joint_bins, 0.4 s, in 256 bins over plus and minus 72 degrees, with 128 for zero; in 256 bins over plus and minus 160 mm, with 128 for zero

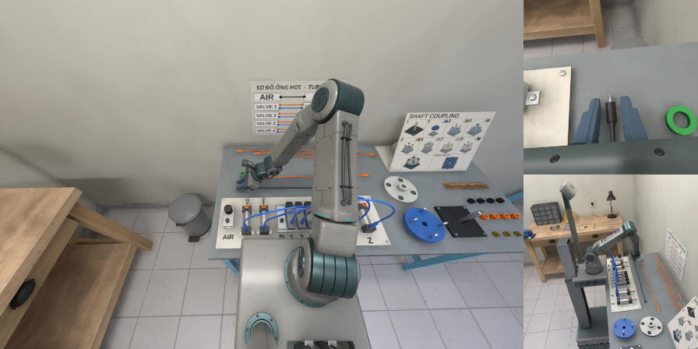R joints 8 53 27 122 88 24 11, 451 262 37, 1 71 -70, 100 0 1, 22. Torso joints 608. Base. Head 0 54. Camera -4 150 759, 58 0 -81, 0 -100 0

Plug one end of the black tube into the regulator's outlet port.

128 132 128 126 131 127 123 52 128 128 128 128 128 128
